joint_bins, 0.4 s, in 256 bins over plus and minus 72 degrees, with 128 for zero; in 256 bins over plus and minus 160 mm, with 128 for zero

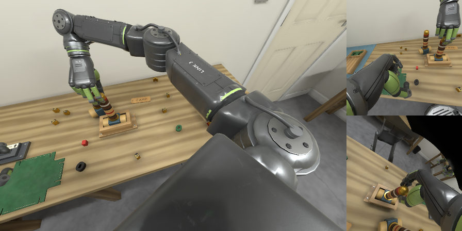R joints 96 10 -91 43 128 -109 -110, 515 -73 202, 0 0 -100, -87 50 0, 28, tips 15 26 124, 24 67 125, 7 70 125, -10 40 66, -21 39 59. L joints 92 72 -77 136 75 -66 75, 403 175 236, 0 -39 -92, -100 1 -1, 29, tips 16 -16 107, 16 -77 108, 6 -44 74, -10 -40 66, -21 -39 59. Torso joints 388. Base. Head -41 53. Camera 78 -47 548, 45 -40 -80, -66 -75 0

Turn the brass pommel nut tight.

128 131 129 132 129 132 134 25 129 140 124 127 123 127 127 120 126 128 128 126 128 128 126 128 128 128 128 128 128 128 78 128 128 128 128 128 128 128 128 128 128 128 128 128 128 128 128 128 128 128 128 128
